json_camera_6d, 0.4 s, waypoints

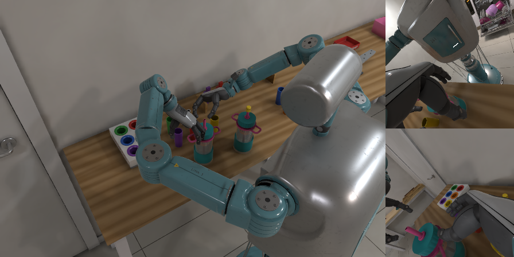R 40 -55 1286, -34 85 -40, -88 -13 46, 44, tips 15 18 124, 21 76 125, 4 76 125. L -25 34 1153, 1 70 71, -97 -17 18, 80, tips 15 1 125, 21 -94 125, 4 -95 125. Base. Camera 1917, -1 -70 -72
{"right": {"position": [0.040, -0.055, 1.286], "rotation": [-0.333, -0.510, -0.793, -0.880, -0.135, 0.456], "gripper": 0.044, "thumb": [0.015, 0.018, 0.124], "index": [0.021, 0.076, 0.125], "middle": [0.004, 0.076, 0.125]}, "left": {"position": [-0.025, 0.034, 1.153], "rotation": [-0.242, 0.694, -0.678, -0.970, -0.166, 0.177], "gripper": 0.080, "thumb": [0.015, 0.001, 0.125], "index": [0.021, -0.094, 0.125], "middle": [0.004, -0.095, 0.125]}, "base": [0.000, 0.000, 0.000]}

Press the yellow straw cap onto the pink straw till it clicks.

{"right": {"position": [0.032, -0.059, 1.316], "rotation": [-0.510, -0.413, -0.755, -0.731, -0.255, 0.633], "gripper": 0.039, "thumb": [0.015, 0.020, 0.124], "index": [0.021, 0.074, 0.125], "middle": [0.004, 0.073, 0.125]}, "left": {"position": [-0.025, 0.034, 1.153], "rotation": [-0.242, 0.694, -0.678, -0.970, -0.165, 0.177], "gripper": 0.081, "thumb": [0.016, 0.001, 0.125], "index": [0.021, -0.094, 0.125], "middle": [0.004, -0.095, 0.125]}, "base": [0.000, 0.000, 0.000]}
